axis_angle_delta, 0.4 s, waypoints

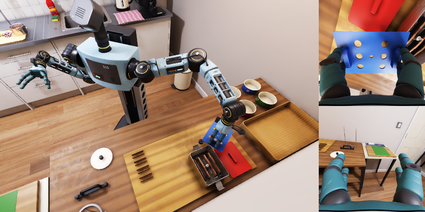R 306 -351 1092, 86 50 -14, 52 -83 19, 112, tips 19 -66 131, 19 66 131, -19 66 131, -19 -66 131. L 169 698 955, 0 0 -100, 96 -29 0, 112, tips 19 68 130, 19 -70 129, -19 -70 129, -19 68 130. Base. Camera 646 543 1706, -57 -22 -79, -36 93 -1

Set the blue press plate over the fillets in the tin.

right position: 0.0 0.0 0.0; rotation: 0.53 0.81 0.25 0.1
left position: 7.7 -0.8 0.0; rotation: -0.01 0.00 1.00 30.2; gripper: 10.7; thumb: 0.0 -0.7 0.2; index: 0.0 1.4 0.5; middle: 0.0 0.9 0.3; ring: 0.0 -1.0 0.3
base: 0.0 0.0 0.0
